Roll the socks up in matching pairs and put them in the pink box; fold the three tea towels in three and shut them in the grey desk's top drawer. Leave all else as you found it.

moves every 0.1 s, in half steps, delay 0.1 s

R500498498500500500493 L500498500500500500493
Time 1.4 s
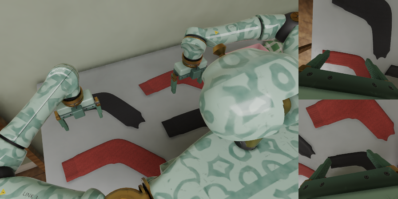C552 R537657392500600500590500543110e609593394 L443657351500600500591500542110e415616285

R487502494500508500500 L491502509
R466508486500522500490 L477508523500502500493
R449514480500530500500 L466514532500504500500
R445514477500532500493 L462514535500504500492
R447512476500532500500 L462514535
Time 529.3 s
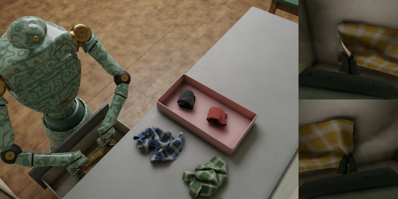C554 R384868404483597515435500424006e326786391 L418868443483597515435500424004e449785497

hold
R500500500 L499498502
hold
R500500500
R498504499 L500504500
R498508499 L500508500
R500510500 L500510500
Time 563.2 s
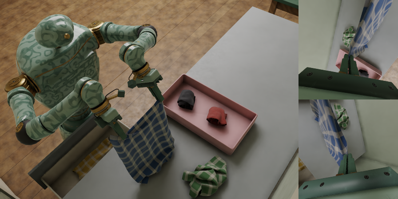C554 R466723374546580461555440441002e381715377 L500723414546580461434560545004e488711499

R466514530502500505500 L466514530502500505500
R466514530505500504500 L466514530504500506500
R466514530505500504500 L464514529505500504500
R466514530505500504500 L466514530505500504500
R466514530504500506500 L466514530505500504500
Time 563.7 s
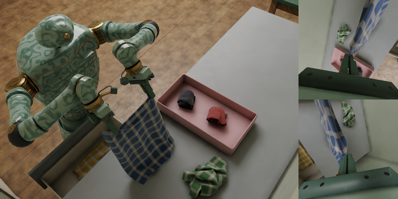C554 R457728383543583464557444440002e374713374 L490728422543583463432556547004e491710505

R466514530 L466514530504500506500
R466516528502500505500 L466516528
R469522525504500506500 L469522525503500503500
R475530521 L475530521505500504500
R479534518505500504500 L479534518504500506500
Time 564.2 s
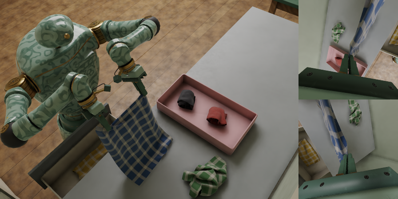C554 R449733389540585466559448438002e369713372 L483734429540585466430553549004e492708509

R479536518505500504500 L479536518504500506500
R478536520504498506500 L479534518
R478534520 L479534518503500503500
R479534518503500503500 L479534518505500504500
R481532516503500503500 L479532518505500504500
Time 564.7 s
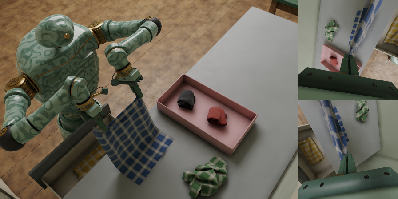C554 R444742393538587468561451437002e367715371 L478742433538587468429549550004e493710511

R487520512503500503500 L487520512
R493508506
L499500502
hold
hold
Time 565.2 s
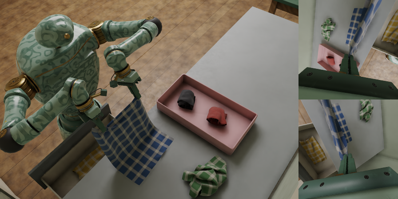C554 R442746395536588470561453436002e365716370 L476746435536588469428547551004e494711512

hold
hold
hold
hold
hold
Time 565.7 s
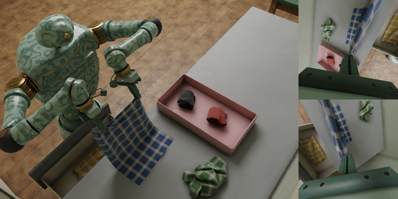C554 R442746395536588470561453436002e365716370 L476746435536588469428547551004e494711512

hold
hold
hold
R503520497503500503500e509518499 L503522497502500505500
R509544493505500508500e512532496 L508544495505500508500
